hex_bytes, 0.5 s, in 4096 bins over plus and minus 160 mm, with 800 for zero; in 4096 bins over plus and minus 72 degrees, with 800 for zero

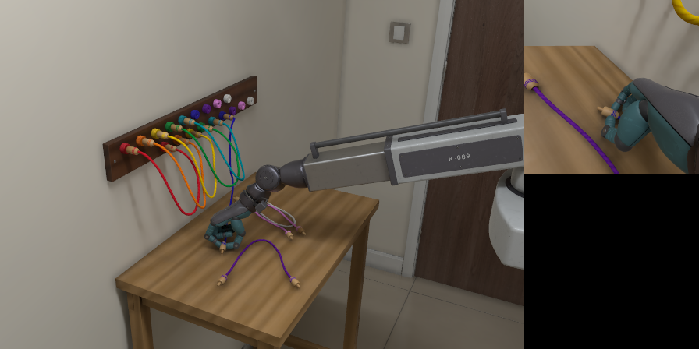R -95 781 1232, -7 98 -20, -99 -5 9, 0, tips 17 35 105, 19 58 103, 7 32 75, -8 28 68, -16 30 59. Base. Camera 784, 0 42 91, 100 -1 0

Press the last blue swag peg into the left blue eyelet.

78F2C55A680280584EFFF80280F7F28067F87F28018037D28028047D97F980C7EE800800800
